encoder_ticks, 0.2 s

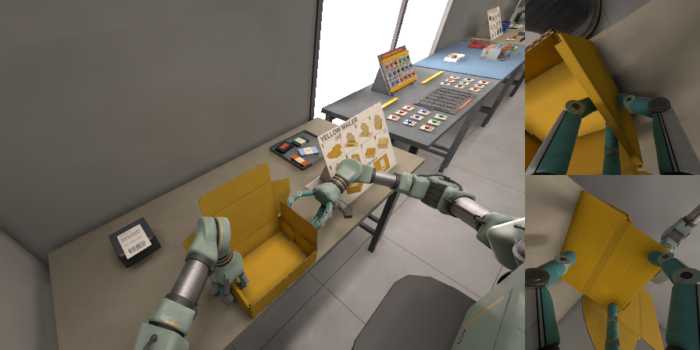R joints 52 48 -50 95 -72 69 97, 511 -111 114, 5 95 -31, 1 31 95, 114, tips 0 -65 147, 56 32 147, -56 32 147. L joints 86 33 -85 90 -127 112 111, 532 163 40, -5 -4 -100, -1 100 -4, 3, tips 0 15 144, 5 -4 142, -4 -5 141. Torso joints 267. Base. Camera 215 281 703, 60 -49 -64, -67 -74 -6
2644,2597,1476,3131,1229,2827,3154,114,0,-65,147,56,32,147,-56,32,147,3022,2421,1077,3069,607,3319,3312,3,0,15,144,5,-4,142,-4,-5,141,267,0,0,2048

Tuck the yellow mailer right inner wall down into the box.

2658,2560,1457,3140,1204,2789,3204,122,0,-68,147,62,36,146,-59,34,147,3013,2419,1077,3065,607,3312,3312,23,0,-10,128,-22,13,117,21,12,118,266,0,0,2048
